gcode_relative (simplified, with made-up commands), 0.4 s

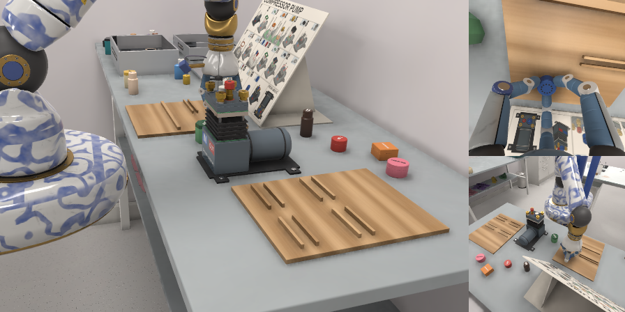R 478 271 29, 1 0 -100, 36 93 1, 26, tips 0 -21 146, 18 10 146, -19 11 146. Base. Camera 167 -825 406, 28 87 -40, 96 -29 3

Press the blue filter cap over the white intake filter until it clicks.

G91 G1 X-0.2 Y-0.9 Z17.7 A0.0 B0.0 C-0.2 S11.3
